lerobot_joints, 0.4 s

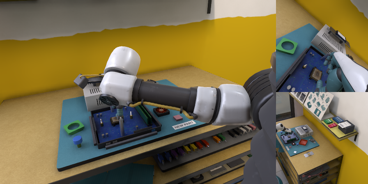R joints 7 2 90 -31 -75 56, 458 -329 53, 2 -3 -100, 58 -81 3, 29, tips 16 16 107, 16 77 107, 6 43 74, -10 40 66, -21 39 59. Torso joints 455. Base. Camera 233 118 356, 28 -86 -42, -96 -27 -7
{"j1.pos": 7.3, "j2.pos": 1.7, "j3.pos": 90.3, "j4.pos": -30.6, "j5.pos": -75.0, "j6.pos": 56.3, "grip.pos": 30, "thumb_x.pos": 15.9, "thumb_y.pos": 16.1, "thumb_z.pos": 106.8, "index_x.pos": 16.2, "index_y.pos": 77.4, "index_z.pos": 107.3, "middle_x.pos": 6.3, "middle_y.pos": 43.3, "middle_z.pos": 73.9, "ring_x.pos": -9.9, "ring_y.pos": 40.1, "ring_z.pos": 65.8, "little_x.pos": -21.4, "little_y.pos": 39.2, "little_z.pos": 59.4, "t1.pos": 454.7, "forward.pos": 0.0, "left.pos": 0.0, "turn_left.pos": 0.0}

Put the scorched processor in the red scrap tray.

{"j1.pos": 7.0, "j2.pos": 1.7, "j3.pos": 88.6, "j4.pos": -30.8, "j5.pos": -73.2, "j6.pos": 57.6, "grip.pos": 31, "thumb_x.pos": 15.5, "thumb_y.pos": 15.8, "thumb_z.pos": 106.5, "index_x.pos": 16.2, "index_y.pos": 77.5, "index_z.pos": 107.4, "middle_x.pos": 6.3, "middle_y.pos": 43.3, "middle_z.pos": 73.8, "ring_x.pos": -9.9, "ring_y.pos": 40.1, "ring_z.pos": 66.5, "little_x.pos": -21.3, "little_y.pos": 39.2, "little_z.pos": 60.1, "t1.pos": 454.7, "forward.pos": -0.1, "left.pos": 0.0, "turn_left.pos": 0.0}
